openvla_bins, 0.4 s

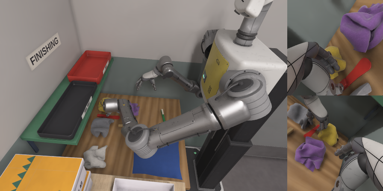R 21 -45 1148, -4 75 66, -100 -8 3, 104, tips 9 -10 133, 25 112 135, 7 113 135, -11 113 131. L -238 114 1116, -40 63 67, -10 69 -71, 31, tips 15 -27 134, 25 -74 135, 6 -75 135, -11 -75 131. Base. Camera 885, 4 -75 -66

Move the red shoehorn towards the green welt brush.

128 128 128 128 128 128 255 128 128 128 128 128 128 128 128 128 128 128 128 114 139 138 126 147 106 77 128 128 128 128 128 128 128 128 128 128 128 128 128 128 128
